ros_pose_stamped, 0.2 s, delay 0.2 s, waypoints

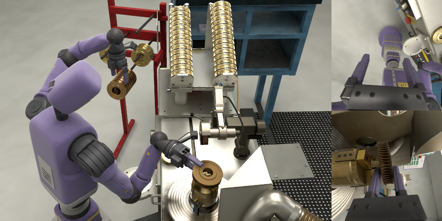R 286 -388 188, 3 -100 -2, 0 -2 100, 24. L 378 111 263, 0 0 -100, 0 -100 0, 68. Camera -289 -805 1027, 54 53 -65, 70 -72 -1
right_pose: {position: {x: 0.2863, y: -0.3884, z: 0.1881}, orientation: {x: 0.712, y: 0.011, z: 0.011, w: 0.702}}
right_gripper: {position: 0.0241}
left_pose: {position: {x: 0.3779, y: 0.1110, z: 0.2627}, orientation: {x: -1.000, y: -0.001, z: 0.001, w: 0.001}}
left_gripper: {position: 0.0680}

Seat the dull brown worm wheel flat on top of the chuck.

right_pose: {position: {x: 0.2864, y: -0.3883, z: 0.1781}, orientation: {x: 0.707, y: 0.011, z: 0.011, w: 0.707}}
right_gripper: {position: 0.0000}
left_pose: {position: {x: 0.3778, y: 0.1118, z: 0.2627}, orientation: {x: -1.000, y: -0.001, z: 0.000, w: 0.001}}
